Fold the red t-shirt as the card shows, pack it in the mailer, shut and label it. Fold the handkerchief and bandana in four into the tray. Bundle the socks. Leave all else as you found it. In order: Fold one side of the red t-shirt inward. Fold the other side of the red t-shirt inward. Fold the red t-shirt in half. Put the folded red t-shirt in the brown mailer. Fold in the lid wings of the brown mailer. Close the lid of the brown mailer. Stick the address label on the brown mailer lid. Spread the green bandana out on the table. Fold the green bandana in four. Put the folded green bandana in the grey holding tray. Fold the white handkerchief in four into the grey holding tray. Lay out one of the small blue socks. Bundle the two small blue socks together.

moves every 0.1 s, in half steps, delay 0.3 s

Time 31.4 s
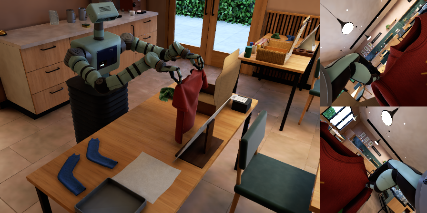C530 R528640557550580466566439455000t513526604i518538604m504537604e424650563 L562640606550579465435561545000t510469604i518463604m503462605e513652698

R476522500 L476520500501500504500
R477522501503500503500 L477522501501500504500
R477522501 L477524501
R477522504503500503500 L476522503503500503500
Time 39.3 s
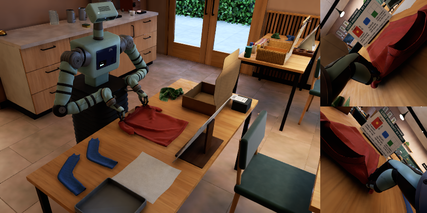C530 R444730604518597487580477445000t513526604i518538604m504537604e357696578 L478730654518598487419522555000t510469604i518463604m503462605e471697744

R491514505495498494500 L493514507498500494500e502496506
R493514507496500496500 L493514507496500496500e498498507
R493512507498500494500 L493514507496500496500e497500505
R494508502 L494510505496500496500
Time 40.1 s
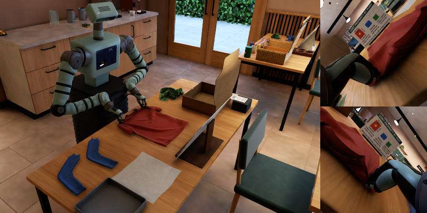C530 R442736605525595482578469446000t513526604i518538604m504537604e354696579 L476736655525595482422531554000t510469604i518463604m503462605e470696747

hold
L499498501
Rt504534484i497481489m500493495 Lt506470485i497518489m501510494
Rt502519493i499496497m499505499 Lt504486494i499502498m500497498
Rt500497500i500517502m499520502 Lt502507500i501482502m500479502
Rt500487500i500525501m499524502 Lt502517501i501477502m500478501
Rt500484500i500525500m500519500 Lt503520501i500480500m500483499
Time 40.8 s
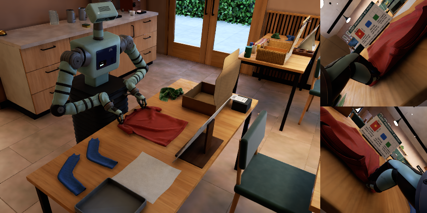C530 R442736606525595483578469446000t513527604i518539604m504539604e354696579 L476736655525595482422531554000t510468604i518462604m504460605e470696747

Rt500489500i500514499m500511499 Lt501513501i500485500m500490499
Rt500496500i500504500m500504500 Lt500505500i499493500
Lt500503500i500497500m500498500
hold
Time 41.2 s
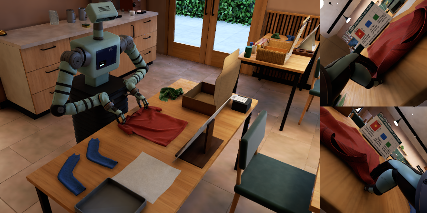C530 R442736606525595483578469446035t513516604i517564605m503563605e354696579 L476736655525595482422531554032t513483604i518439605m503438605e470696747

Rt500498501 Lt500503501
hold
Lt500504501
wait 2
Rt500497500
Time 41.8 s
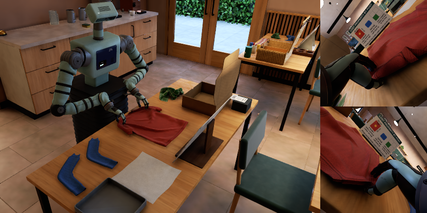C530 R442736606525595483578469446036t513516605i517564605m503564605e354696579 L476736655525595482422530554036t513484604i518436605m503436605e470696747

Lt500505500
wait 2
Rt500497500 Lt500505500
R497496500 L497498503501500499500
R494492502501500501500 L496494504503500500500
R491486505504500504500 L494488505503500503500
R490480506504500507500t500501500 L493480507505500506500t500501500
R491476502505500509500e501498499 L493476507507500507500t500497500
R496474498506500510500e504498496 L497472505506498510500
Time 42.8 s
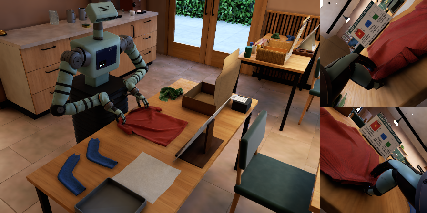C530 R441735606524596484579471446038t513513605i517564605m503564605e353696579 L475735656524596484421529555039t513488604i518436605m503436605e470696747

R497472497508500512500t500501500e506500500 L503470503508498512500
R499468496508500512500e507502502 L505470503509500510500
R500468494508500512500 L505470503508500509500
R502472493506502510500 L507470502506500510500
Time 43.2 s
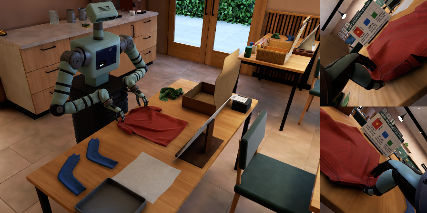C530 R439730606516598489581481445037t513514605i517564605m503564605e354696578 L474730657516598489419519555037t513486604i518436605m503436605e469697747

R502476493505502509500 L507474502506500510500
R500480494504500507500 L506480500505500506500
R500486497 L503486500503500503500
R499492499501500501500
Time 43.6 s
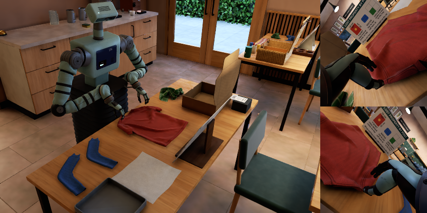C530 R439724605509599494582490443037t513514605i517564605m503564605e355697580 L476724658509599494418511556037t513486604i518436605m503436605e468698745

hold
hold
hold
hold
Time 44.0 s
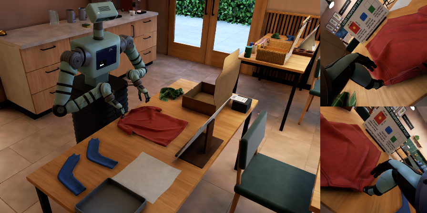C530 R439722604506600496582493443037t513514605i517564605m503564605e356697580 L476722658506600496418507557037t513486604i518436605m503436605e468698744

hold
R500498500 L500498500
hold
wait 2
R507498493 L507498496
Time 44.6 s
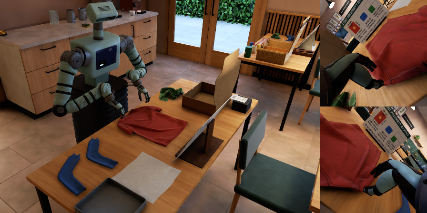C530 R440723604506600496582493443037t513514605i517564605m503564605e356697580 L477723658507600496418508557037t513486604i518436605m503436605e468698744

R518498487501500501500 L516498488501500501500e518498487
R528498480 L528496480501500504500e525496477
R535498477501500501500e534494481 L537498475501500504500e527496476
R540498473503500503500 L541498471501500504500e529496472
R543498470503500503500 L544498472503500503500e530494471
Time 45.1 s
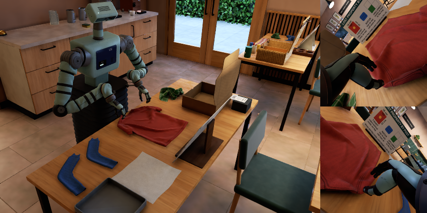C530 R443723602505600497582494443037t513514605i517564605m503564605e359697578 L479723656506600497418507557037t513486604i518436605m503436605e471698741

R543498470503500503500 L543498473503500503500e529492472
R540500470 L541500471e527490473
R540502470501500501500 L540502473500500503500e527490473
R540502473 L538502474500500503500e527490476
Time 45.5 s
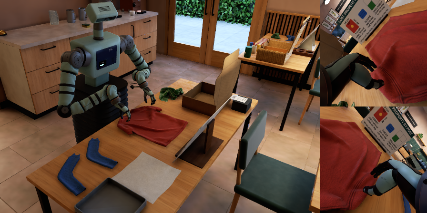C530 R452723595502600498582497443037t513514605i517564605m503564605e368695574 L489723649502600499418503557037t513486604i518436605m503436605e478697735

R537502475 L540502476
R536504474500500500500 L538504477500500500500
R536508474 L537506475
R536512474 L537512475
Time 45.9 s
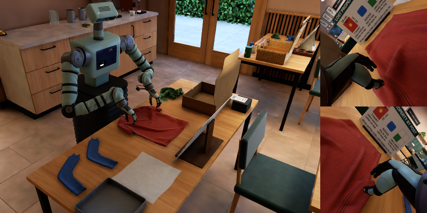C530 R461724589501600500582499443037t513514605i517564605m503564605e375693571 L498724643500600500418500557037t513486604i518436605m503436605e484695729

R534522475 L535522477
R531532478 L532532479
R519534486 L521534487
R507534493 L507534496
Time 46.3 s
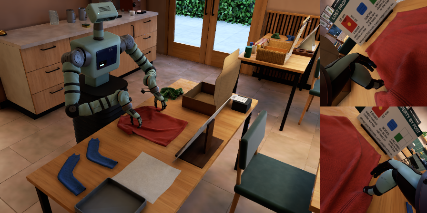C530 R470727583500600500582500443037t513514605i517564605m503564605e381691570 L507728637500600500418500557037t513486604i518436605m503436605e487693724

R500528500 L500528500
R497520503500500500500 L499520501
R499510501 L497510503
hold
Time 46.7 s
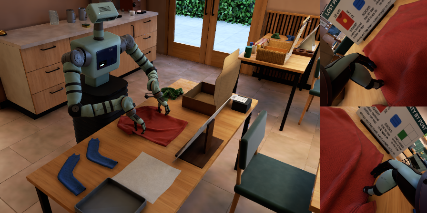C530 R474736580500600500582500443037t513514605i517564605m503564605e383692571 L511736635500600500418500557037t513486604i518436605m503436605e487693723

R496502498 L501502504
R495502494 L504502507
R493500493 L505502509i500501500e508492506
R493500493 L504502510
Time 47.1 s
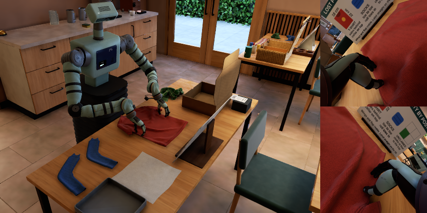C530 R474737580500600500582500443037t513514605i518564605m503564605e382692571 L511737635500600499418501557036t513485604i518436605m503436605e487693723

R493502493t499501500 L504502510
R492502491 L504502510i499500501
R492500491 L505502509t498500500
R493500493e496492490 L505502509
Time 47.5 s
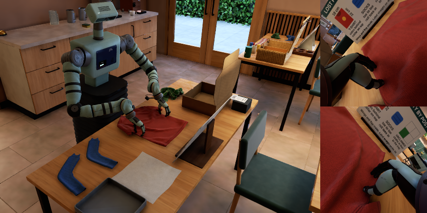C530 R473737578500600500582500443036t513515605i518564605m503564605e381691570 L512737636500600499418501557036t514485604i518436605m503436605e488692725

hold
Rt498500500i500499500m501500500
hold
Rt498499500 Lt500501501
